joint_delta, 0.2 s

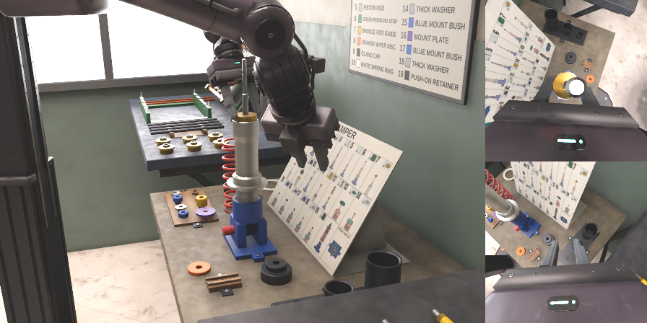R joints 49 64 -69 79 -47 15 -140, 543 -315 302, 29 51 -81, 86 -50 0, 29. L joints 69 33 -96 108 -46 -27 -90, 432 -37 330, 25 -43 -87, -87 -50 0, 51. Torso joints 947. Base. Camera 424 -1138 575, 0 95 -31, 100 -1 -3

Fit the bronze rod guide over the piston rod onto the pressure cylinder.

L500500500500500500500515
